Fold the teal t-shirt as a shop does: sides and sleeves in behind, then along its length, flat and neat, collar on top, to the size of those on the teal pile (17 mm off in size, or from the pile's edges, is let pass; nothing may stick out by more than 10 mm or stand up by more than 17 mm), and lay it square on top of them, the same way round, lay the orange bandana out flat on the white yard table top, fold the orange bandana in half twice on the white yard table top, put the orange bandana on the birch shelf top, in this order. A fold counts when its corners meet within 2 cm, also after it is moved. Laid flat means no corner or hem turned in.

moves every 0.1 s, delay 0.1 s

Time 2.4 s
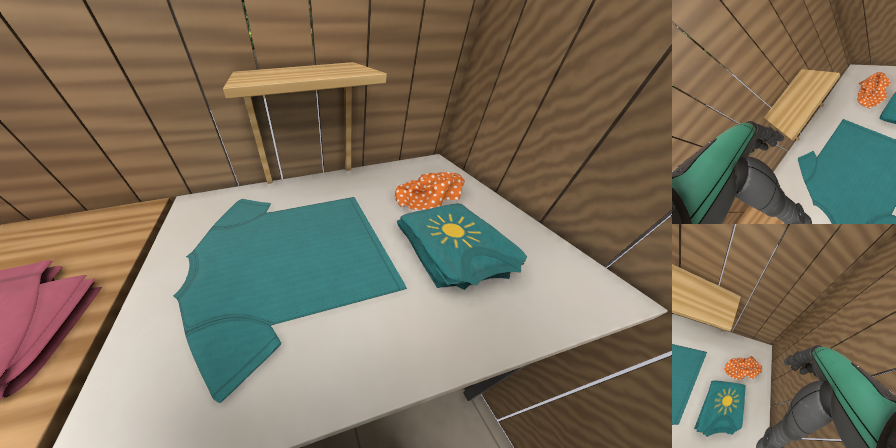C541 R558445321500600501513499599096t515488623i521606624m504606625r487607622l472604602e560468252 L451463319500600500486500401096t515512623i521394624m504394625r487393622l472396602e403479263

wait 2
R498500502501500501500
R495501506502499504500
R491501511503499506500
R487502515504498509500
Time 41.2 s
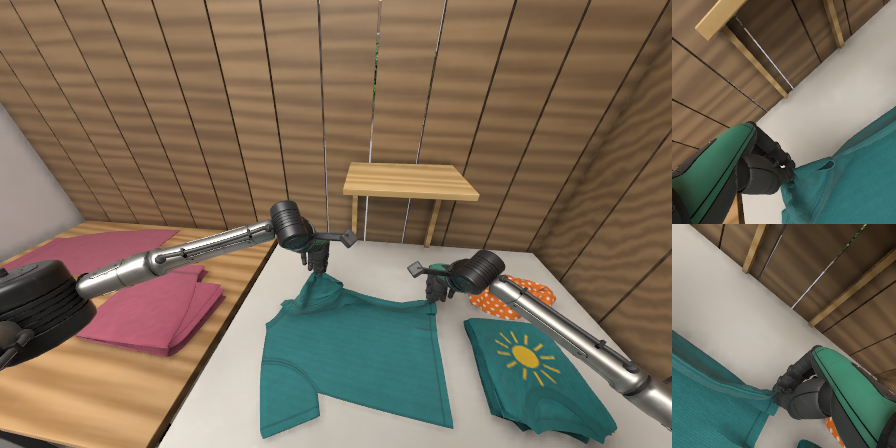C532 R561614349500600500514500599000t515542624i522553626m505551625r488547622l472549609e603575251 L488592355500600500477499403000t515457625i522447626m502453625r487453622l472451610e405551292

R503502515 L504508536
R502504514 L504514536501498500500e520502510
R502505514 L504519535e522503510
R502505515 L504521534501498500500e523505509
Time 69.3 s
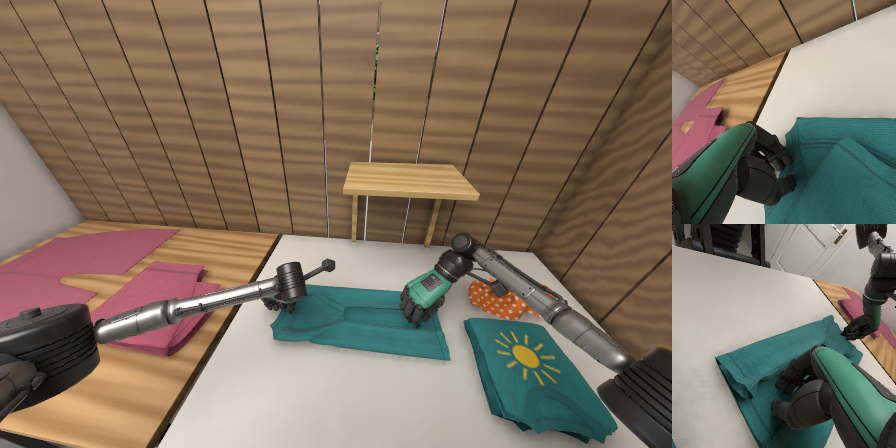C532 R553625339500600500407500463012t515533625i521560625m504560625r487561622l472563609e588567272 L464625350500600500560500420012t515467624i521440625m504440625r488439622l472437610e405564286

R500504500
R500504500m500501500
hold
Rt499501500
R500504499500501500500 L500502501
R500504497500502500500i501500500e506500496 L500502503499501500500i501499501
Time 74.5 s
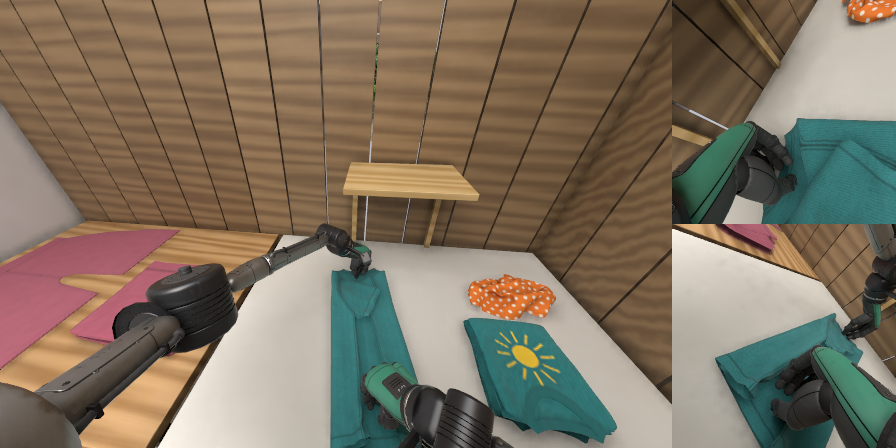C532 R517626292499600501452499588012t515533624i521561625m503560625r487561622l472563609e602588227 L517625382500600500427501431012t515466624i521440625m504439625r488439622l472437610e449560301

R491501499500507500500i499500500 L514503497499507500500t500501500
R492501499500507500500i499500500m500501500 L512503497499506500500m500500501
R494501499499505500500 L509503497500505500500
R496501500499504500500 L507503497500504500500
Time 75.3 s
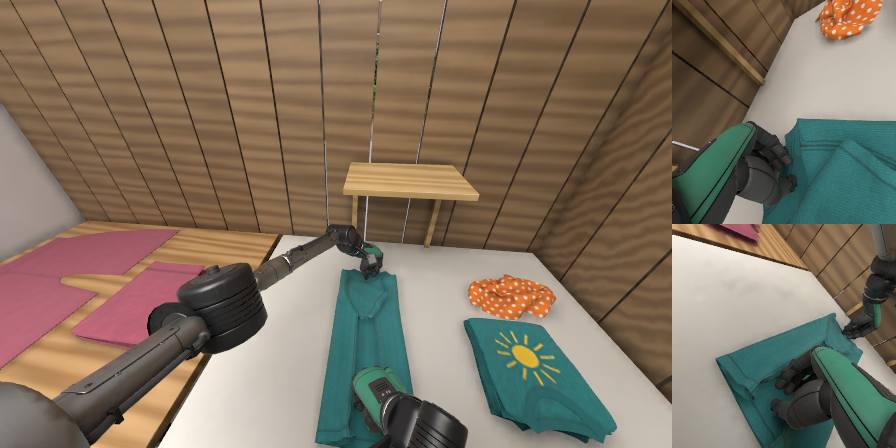C532 R512626291500600500465500594012t515533625i521560625m504561625r487561622l472563609e594594227 L525626381501600501419501442012t515467624i521440625m504440625r488439622l472437610e460559300

L500503499
R500498500t500494500i500506500m500506501r500505500l500505500 L500500499499499501500t500506500i500490500m500492500r500494500l500494500
R500491500t500486500i500513500m500513501r500510500l500510500 L500495499499498501500t500513500i500483500m500485500r500490500l501491500
R500482501t500486500i500514500m500514500r500510500 L500488500500496500500t500513500i500483499m500485500r500490500l501491500
R500475501t500493500i500506500m500506499l500506500 L499479500500494500500t500507500i500492499m500494500l500494500
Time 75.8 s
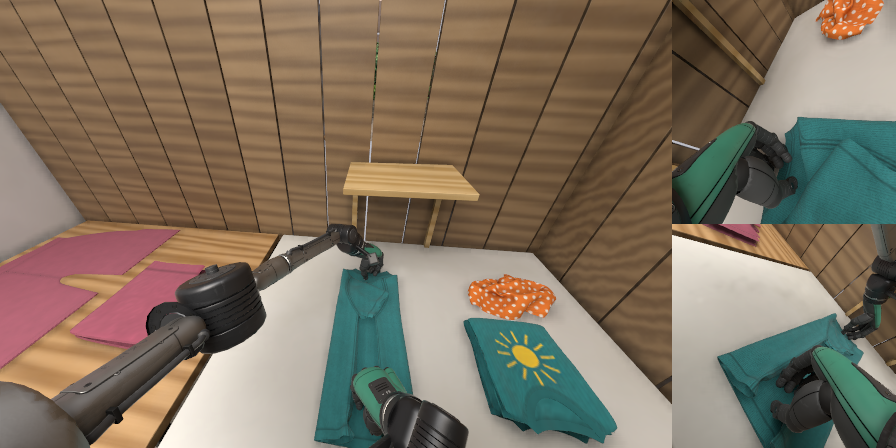C532 R512625291500600500465500594023t515528624i521566625m504566626r487566622l472568609e594594227 L525625380500600500420500441025t515472624i521431626m504432625r488434622l472432610e459559300

R502474502t500499500m500500499e501497511 L497476499500492500500t500501500i500502500m500502500
R506477505t500502500i500498500e504495511 L495477497500492500500i500506501e477490506
R513480511 L490480497500492500500
R519482516500501500500m500499500 L484482496500491500500t500499500
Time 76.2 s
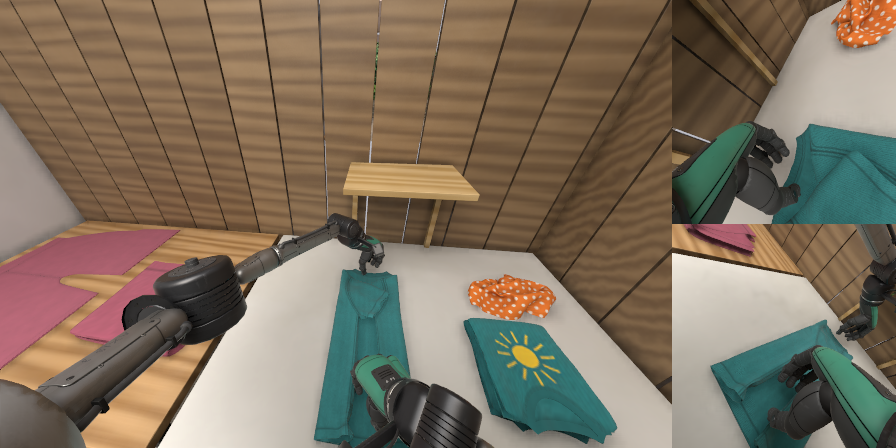C532 R513615292500600500465500594036t515521624i521572625m504572625r487572622l472573609e594593231 L524616380500600500426500433037t515479624i521426625m504428625r488428622l473427610e451556302

R525485521 L478484495500491500500
R529489525 L473486494500492500500
R528492524 L474489495499493500500
R524496520 L478494496499495500500
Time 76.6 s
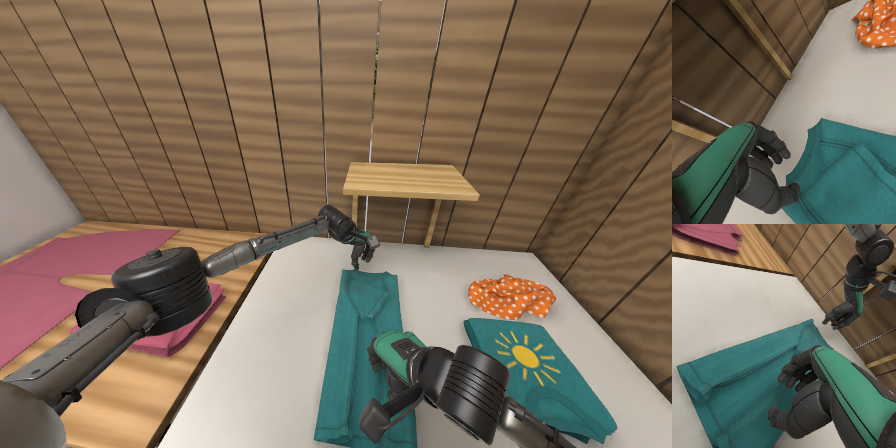C532 R522609300500600500466500594034t515522624i521572625m504571625r487572622l472573609e599588233 L516610378500600501434501425034t515478624i521429626m504428625r488428622l472427610e438554302

R516499513 L486497497499497500500
R508500507
hold
hold
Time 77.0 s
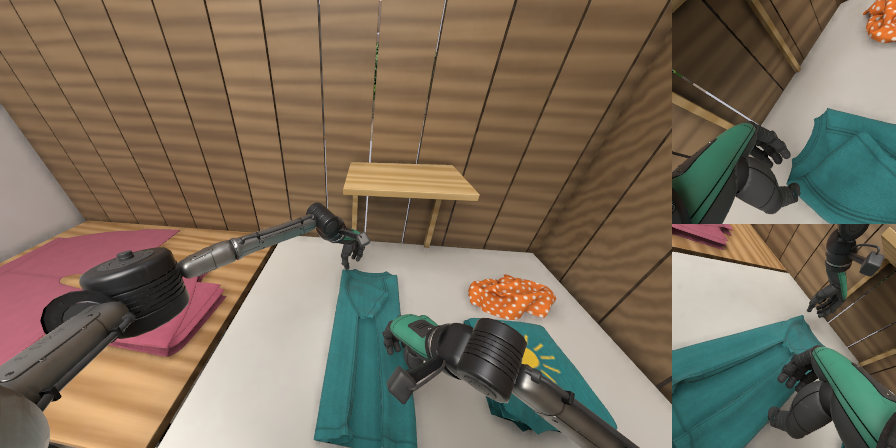C532 R529608306500600500465500594034t515522624i521572625m504571625r487572622l472573609e603585233 L509608377500600500438500421034t515478624i521429626m504428625r488428622l472427610e431553302

hold
R500500505t500501500i500499500r500498500l500499500 L499500501t500498500i500502500r500502500l500502500
R502500510t500508499i500495499m500498500 L499501501t500493499i500505499m500501500
R504500518500499500500t500502500i500499500m500500501 L499502502t500498500i500502500
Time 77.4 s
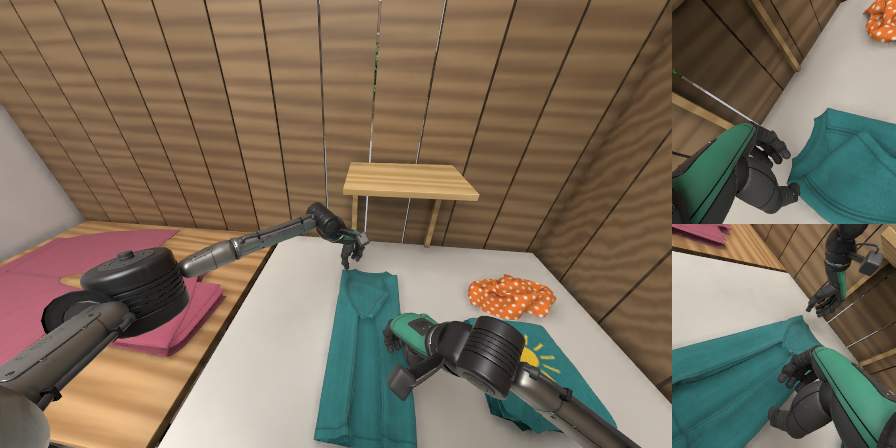C532 R529608307500600500466500594033t515523624i521571625m504571625r487571622l472573609e603585234 L509608377500600500438500421033t515477624i521430626m504428625r488429622l472427610e431553302

R505500524t500508498i500495499m500497499 L499503503500501501500t500494499i500504499m500502500
R506501531499498500500t500498501i500501501m500499500 L498504504t500502500i500499500
R507502535499498499500 L498504504499502501500
R508502540499498499500 L498505504
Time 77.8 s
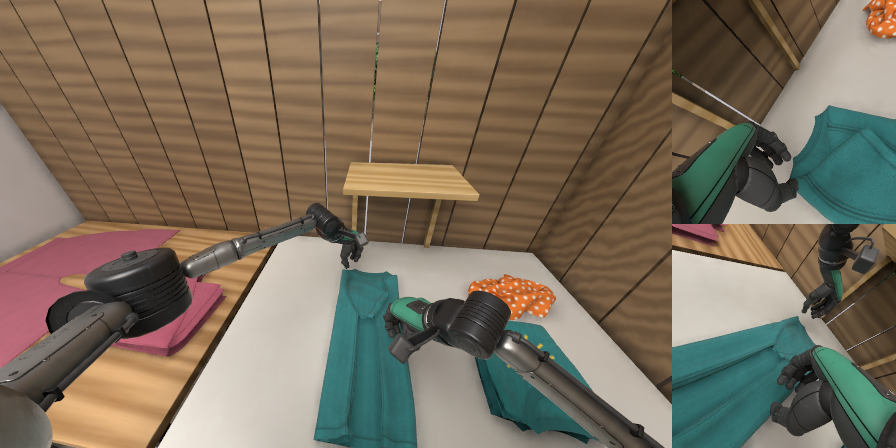C532 R532608318500600499464501593026t515527624i521568625m504569625r487570622l472572609e601585239 L508609378499600500437499422027t515473624i521433625m504430625r488430622l472428610e432554302

R508502541499498499500t500498500 L499505503499502500500
R508503542499498500500 L498506503499502501500i500499500
R507504542500498500500 L499506503499502501500
R507504542500498500500 L500506504
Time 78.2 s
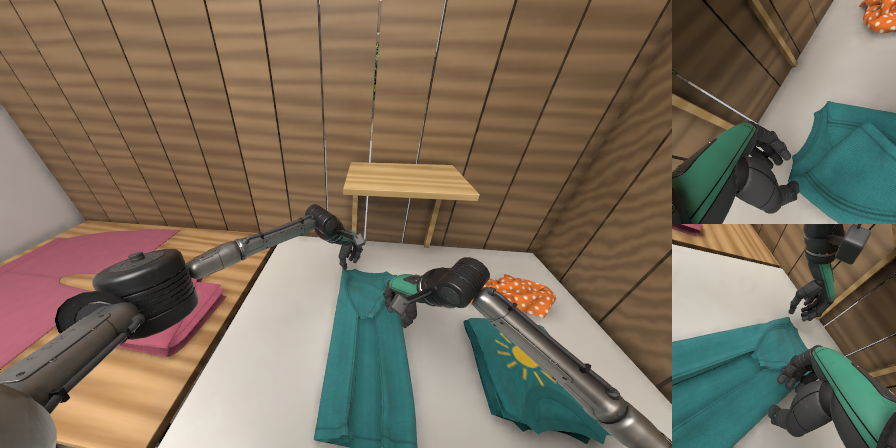C532 R535609334501600497461503592030t515524624i521569626m504569625r487570622l472572609e596584249 L508612380498600498435497424030t515475624i521431625m504431625r488430622l472428610e434554302

R507504542500497499500 L499506504500502501500
R507505542500497499500 L499506503499502501500
R506505542500498499500 L499506502
R506506542500498499500 L500507503499501501500
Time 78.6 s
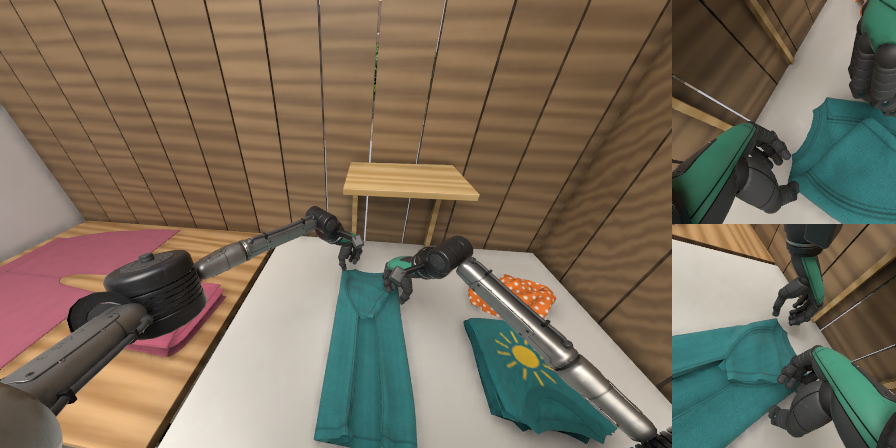C532 R538611351502600496457504590030t515524624i521569626m504569625r487570622l472572609e590581259 L508614381497600497433495426030t515475624i521431625m504431625r488430622l472428610e437555302

R505506542500498500500 L499507503499502501500
R505508541500498500500 L500506502
R505509538500498499500 L499506502500502500500
R504510532 L500505502
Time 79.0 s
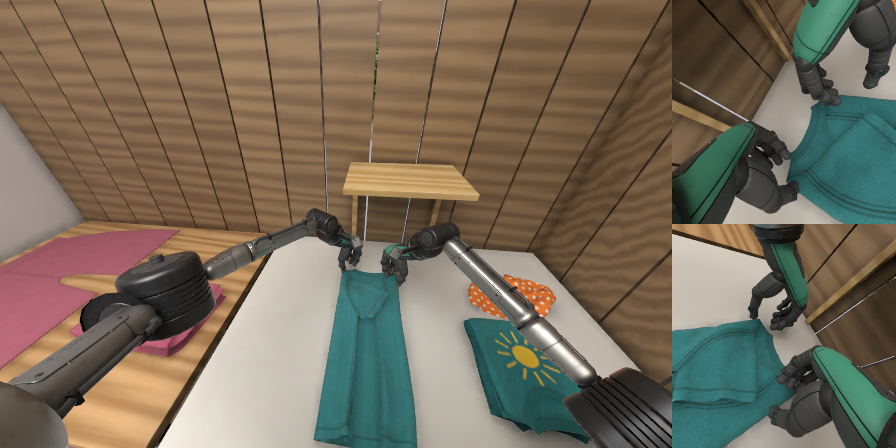C532 R540614368502600494455506589030t515524624i521569626m504569625r487570622l472572609e581575270 L507617382496600496432494427030t515475624i521431625m504431625r488430622l472428610e440556302

R503510526500499499500 L500504501499501501500
R502510519 L501503501
R502508513
R501505506 L500501500
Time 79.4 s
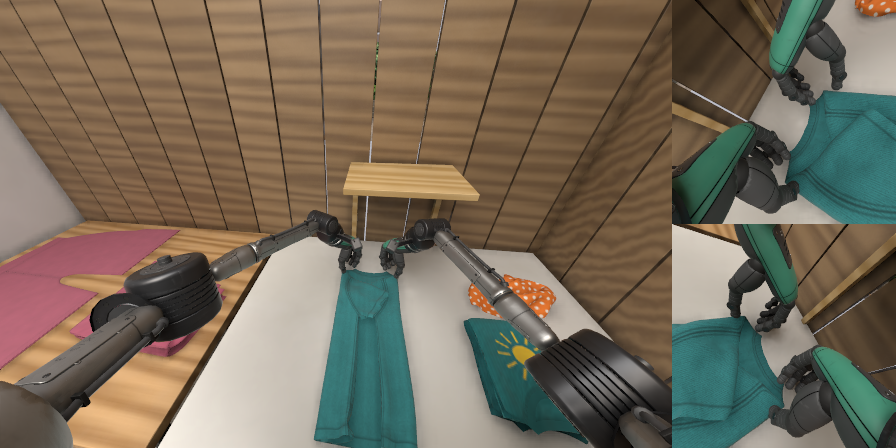C532 R541618378503600494454507588030t515524624i521569626m504569625r487570622l472572609e572569278 L507619383495600495431493428030t515475624i521431625m504431625r488430622l472428610e443556302

R500501502501499500500
L499500500500501500500
R500500500500500500500
hold
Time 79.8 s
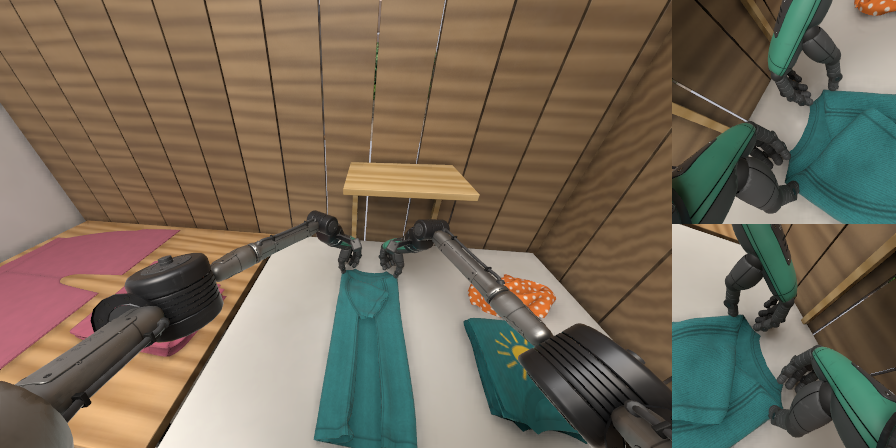C532 R541619379503600494453506588030t515524624i521569626m504569625r487570622l472572609e570567280 L507619383495600495430493428030t515475624i521431625m504431625r488430622l472428610e443556302

hold
hold
R500502499 L501502499
R500505499 L501504499
R501508499 L500508500
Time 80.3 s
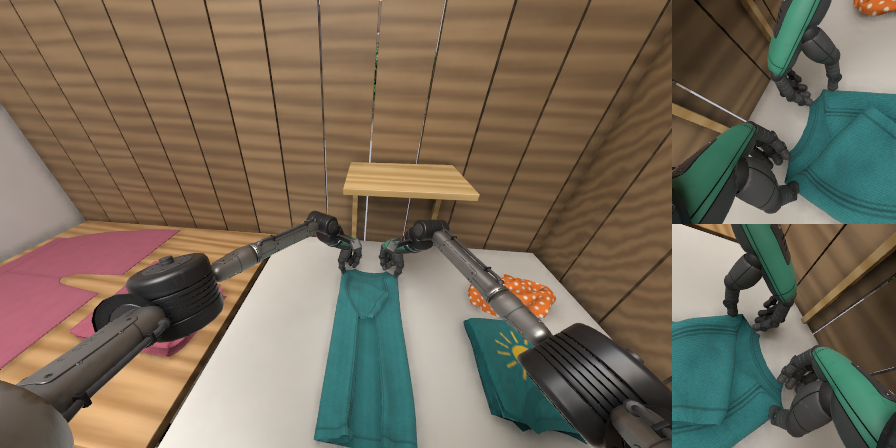C532 R541619379503600494453506588030t515524624i521569626m504569625r487570622l472572609e570567280 L507620383495600495430493429030t515475624i521431625m504431625r488430622l472428610e443556302

R501509500 L500509500
R501510500 L500511500
R500510500 L500510500
R500509499 L500509500
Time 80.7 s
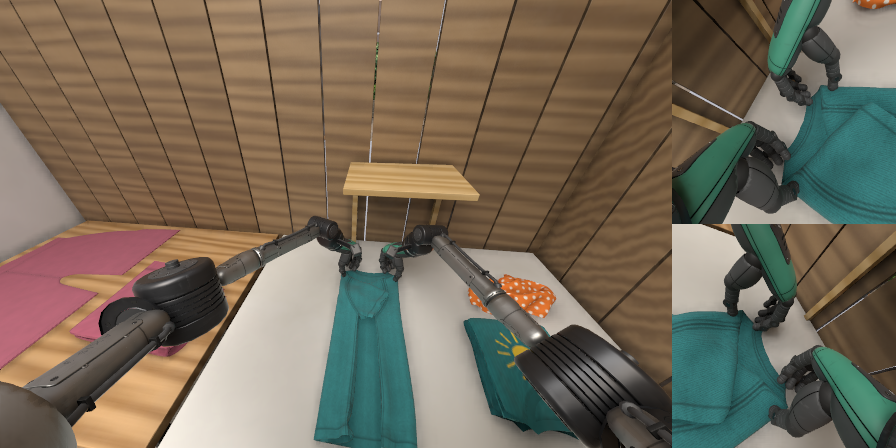C532 R541623379503600494453507588030t515524624i521569626m504569625r487570622l472572609e569568279 L507624383495600495430493429030t515475624i521431625m504431625r488430622l472428610e445558301

R500506500 L501507499
R501504500
Li500499501
Ri500501499
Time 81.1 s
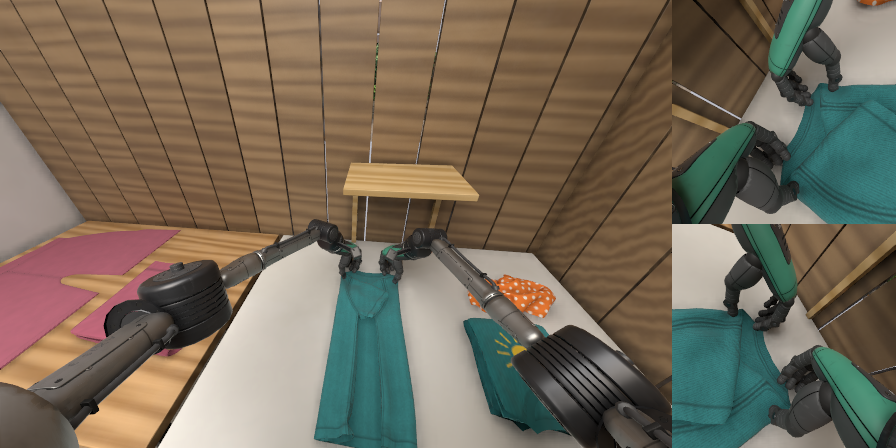C532 R541625380503600495453506588030t515524624i521569626m504569625r487570622l472572609e568568280 L508625383495600495430494428029t515476624i521432625m504431625r488430622l472428610e446559302

Lt500500501
Li501498501
R501503499t500504500i500497500m500495500r500495500l501495500 Lt500496500i500504500m500505500r500506500l500505500
R500503498i500498501 L499504498t500494500
R500503497t500504500i500498501r500495500l500495500 L500505497t500494500i500505500r500506500l500505500
R500503497t500504500i500497500m500495500r500495500l500495500 L500504496t500494500i500504500m499505500r500506500l500506500
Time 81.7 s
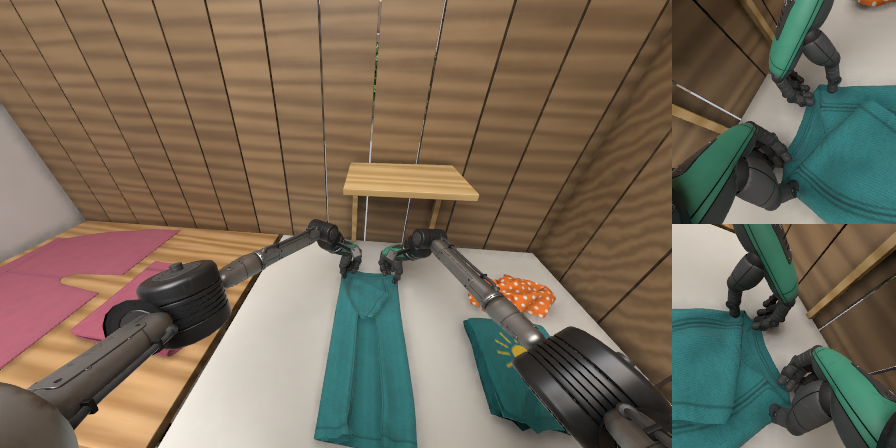C532 R541625379503600495453506588024t515527624i521567625m504565625r487566622l473568609e568569280 L508625383496600495430494428023t515473625i521435625m505435625r488435622l472433610e446559301

R499503497t500504500i500496500m500495500r500495500l500495500 L500504496t500494499i500504500r500506500l500506499
R499503497t500504500i500495500m500495500r500495500l500494500 L500504496t501494499i500504500m500505500r500506500l500506499e495499501
R499503497t500504500m500495500r500495500l500494500 L500504497t501494500i500504500m500505500r500506500l500506500e496498500
R499503497t500505500i501496500m500495500r500495500l500494500 L499504497i501504500m500505500r500506500
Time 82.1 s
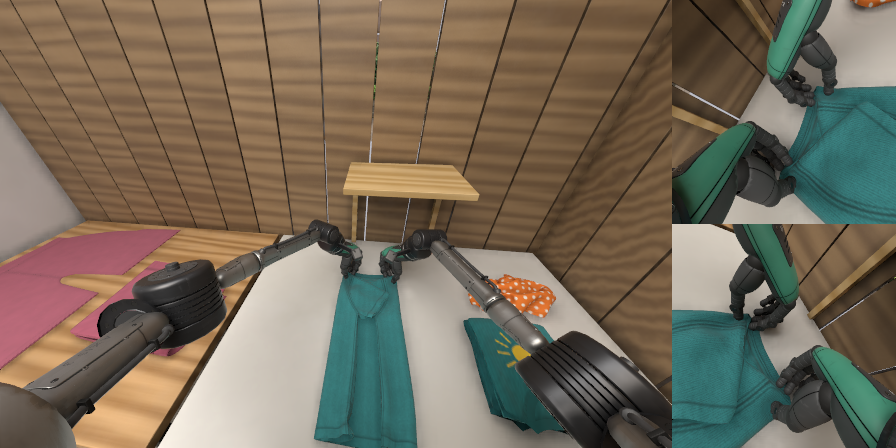C532 R541625378503600495453506588016t514531624i520562625m504560625r487560622l472562609e569570279 L508625382495600495430493429012t514467624i521441625m504440625r488442622l472440609e444559301

R499503497t501505500i501496500m500495500r500495500l500494500 L500504496t501496500i500504500m500505500r500506500l500505500
R499503497t501505500i500496500m500494500r500495500l500494500 L500504496t501494500i500504500m500505500r500506499l501506500
R499503497t501505500i500496501m500494500r500495500l500494500 L500504497t501494500i500504500m500505500r500506499l501506500
Rt501506500i500496500m500494499r500495500l500494500 Lt501494500i500505500m500506500l500505500
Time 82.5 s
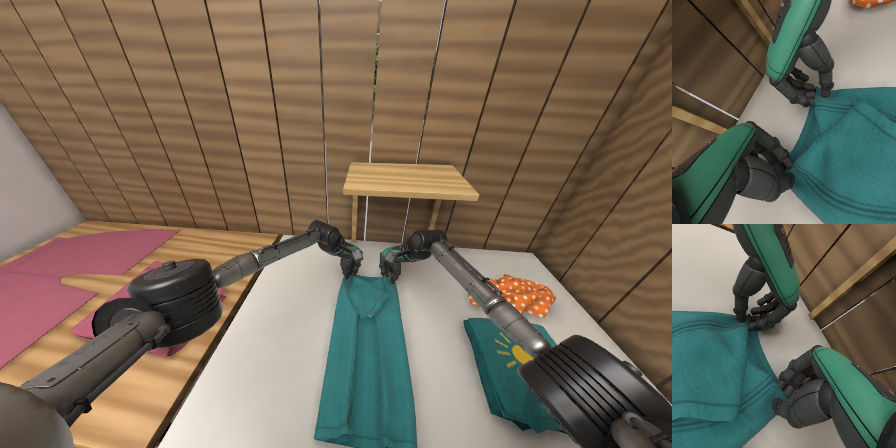C532 R540625377503600495453506588006t514535625i521557625m504555626r487554622l472554610e570571278 L508625381495600495430493428003t514463625i521445625m504446626r488450622l472446609e443558302

Rt501506500i500495500m500493499r500494500 Lt502492499i500505500m500506499l500504500
Rt501507499i500494499 Lt502496499i500506499m500507499
Rt501503499m500495499 Lt502495499m501504499
Ri500494499m500497499 Lt503481493i499510496m501507496
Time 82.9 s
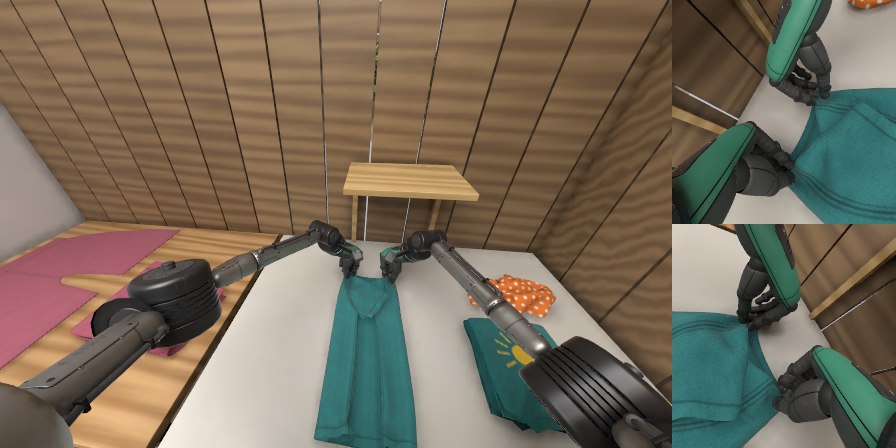C532 R540625377503600495453506588000t514537625i521552626m504551627r487547622l472549610e570571278 L508625381495600495430493429000t514463626i521448626m503449627r488453621l472451610e442558302

Lt505466485i498516493m501510494
Rt501510497i499498499m500496498 Lt507456476i497522489m501513492
Rt503525491i499491496m501492496
Rt505538482i498484492m502488494
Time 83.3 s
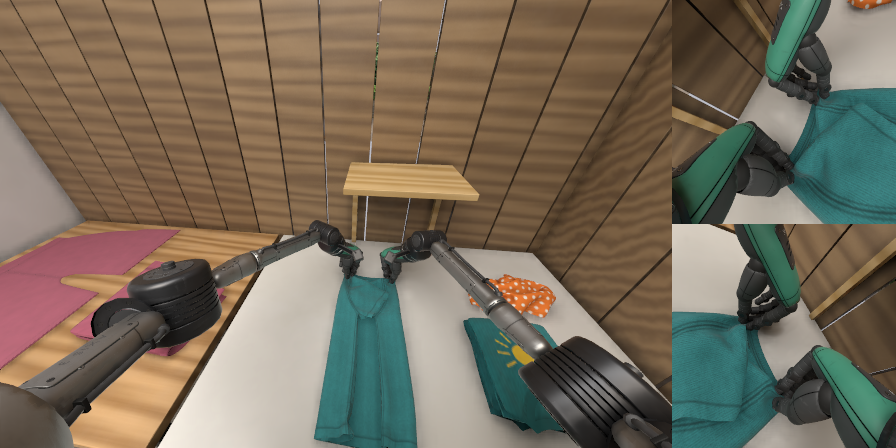C532 R540625377503600495453506588000t514536625i521549625m503550626r487547622l472549610e570571278 L508625381495600495430493429000t514461625i521448626m506449627r488453621l472451610e443558302

Rt506542477i498481489m502487492
Rt506542477m500486492
R500500499500500500500i497480489 L500501498500500500500
R500495498t506539478 L499497497
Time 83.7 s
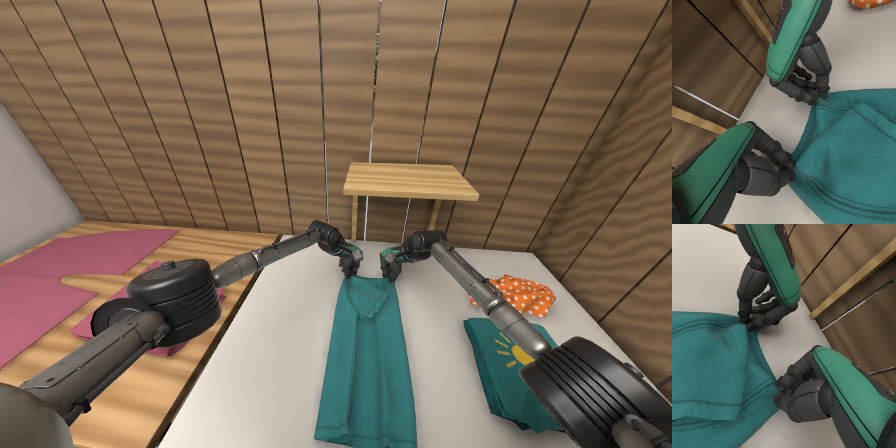C532 R540625377503600494453506588000t515541624i521551625m504550626r487547622l472549610e570571278 L508625381495600495430493429000t516461625i523448626m509448627r488453621l472451610e443558302

R501489496501500501500 L499490496501500499500
R500483494502500501500 L498483495502500498500
R499479492502500501500 L498479492
R499478492502500501500e515500494 L498479491501500498500
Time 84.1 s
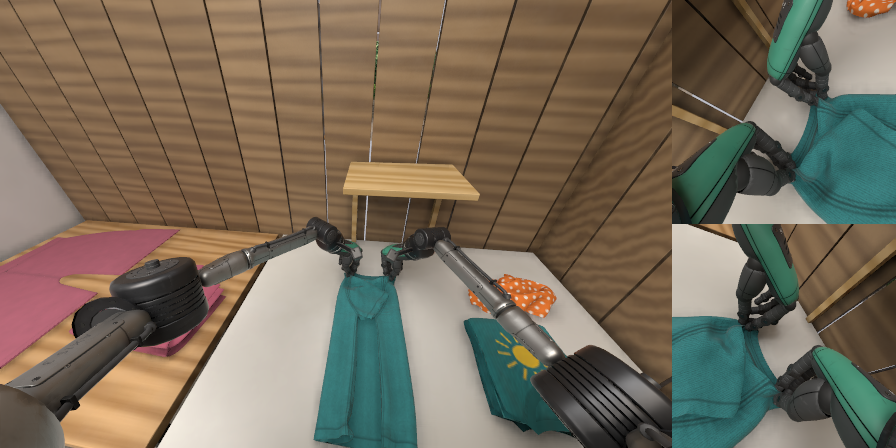C532 R540620374502600496453504588000t515541624i522551626m504550627r487547622l472549610e573572275 L508620378497600497430496428000t516460625i523448626m509448627r488453621l472451610e437558301

R499479491502500501500 L499479490501500498500
R499481490502500501500 L499480490502500498500
R499483490502500501500 L499482490
R500485490501500501500 L498485491501500499500
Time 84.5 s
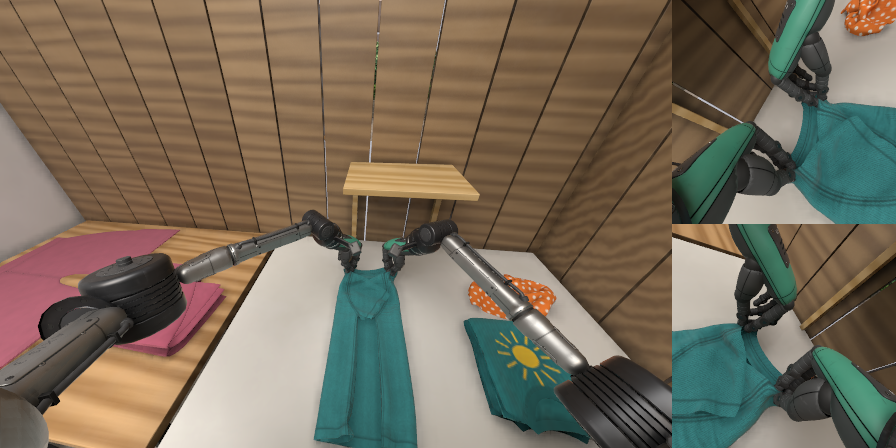C532 R539612371501600500453501588000t515542624i522552626m504550626r487547622l472549610e579573273 L507612375499600500430499428000t516460625i523449626m509448627r488453621l472451610e430555301

R499490493 L499491494
R500496497500500501500
L500500499
L500500500
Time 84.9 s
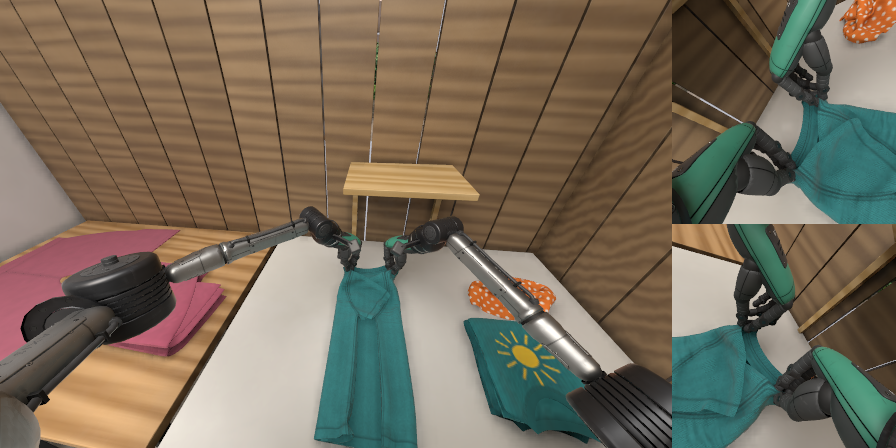C532 R539609369500600500453499588000t515542624i522552626m504550626r487547622l472549610e582574271 L507609373500600500430500428000t516460625i523449626m509448627r488453621l472451610e426554300

hold
R499498499 L500497499
R499493496501500501500 L499492495501500499500
R499486491502500501500 L498486491502500498500
